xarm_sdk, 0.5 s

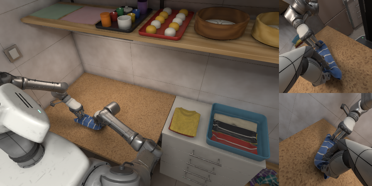R 491 207 848, 0 6 -100, 0 100 6, 2, tips 18 44 133, 25 62 135, 7 62 134, -11 46 60. L 492 391 849, -1 -7 -100, 0 100 -7, 1, tips 17 -42 133, 26 -60 135, 6 -58 134, -11 -47 61. Base. Camera -10 -368 1806, 64 33 -69, 41 -91 -5
right.set_servo_cartesian([490.7, 207.2, 848.2, 176.7, -0.2, 179.9])
right.set_gripper_position(14)
right.move_thumb(17.6, 44.2, 132.6)
right.move_index(24.8, 61.6, 134.9)
right.move_middle(7.2, 62.4, 134.4)
right.move_ring(-11.2, 46.3, 60.4)
left.set_servo_cartesian([492.3, 391.3, 848.8, -176.1, -0.4, -179.9])
left.set_gripper_position(9)
left.move_thumb(17.2, -41.6, 132.7)
left.move_index(25.7, -59.5, 135.1)
left.move_middle(6.2, -58.4, 134.1)
left.move_ring(-10.7, -46.9, 60.7)
base.move(0.0, 0.0, 0.0)

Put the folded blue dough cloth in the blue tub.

right.set_servo_cartesian([503.2, 183.4, 901.5, 180.5, 0.1, 180.1])
right.set_gripper_position(0)
right.move_thumb(18.6, 55.7, 128.6)
right.move_index(24.6, 55.9, 132.6)
right.move_middle(6.6, 55.6, 131.3)
right.move_ring(-11.1, 45.9, 60.5)
left.set_servo_cartesian([503.6, 363.5, 901.2, -183.7, 0.2, -179.8])
left.set_gripper_position(3)
left.move_thumb(18.2, -54.6, 128.7)
left.move_index(23.8, -51.2, 132.0)
left.move_middle(6.0, -52.0, 131.2)
left.move_ring(-10.7, -46.5, 61.0)
